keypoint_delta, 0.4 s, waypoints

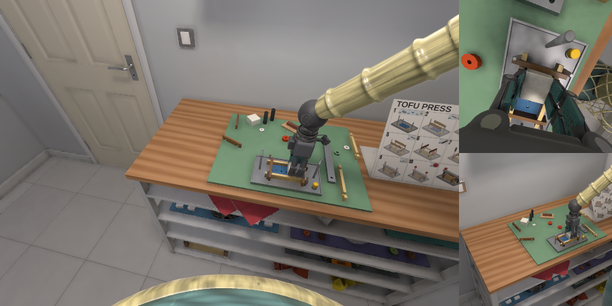R 247 575 515, 0 100 0, -22 0 -97, 48. Base. Camera 641, 0 70 72, 100 0 0

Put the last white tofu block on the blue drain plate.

R499500500505501518497501483 B500500500
